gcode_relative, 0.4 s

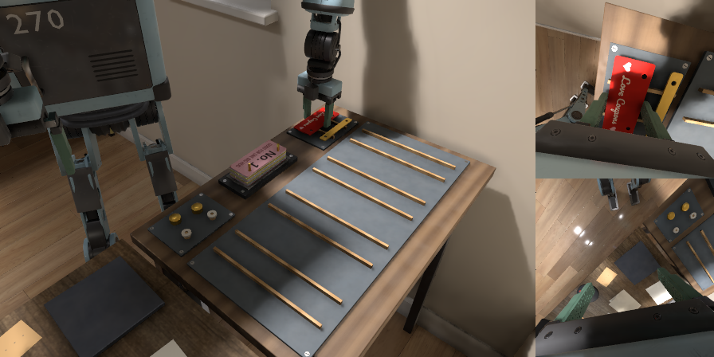R 425 -80 254, 0 0 -100, 0 100 0, 110. L 90 546 19, 0 1 -100, 87 49 0, 58. Base. Camera 976 110 627, -73 24 -64, 32 95 -2

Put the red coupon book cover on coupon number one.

T2 G91 G1 X0.0 Y-0.1 Z10.9 A0.0 B0.0 C0.0 S51.1
